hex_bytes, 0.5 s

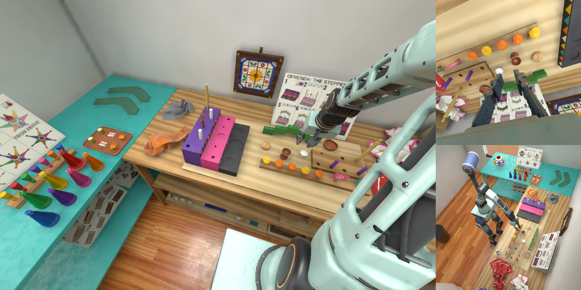R 362 545 441, 12 95 30, -93 0 37, 32. Base. Camera 751, 0 79 62, 100 0 0

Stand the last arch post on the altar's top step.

6992619508FF7E4ADBC50800800800
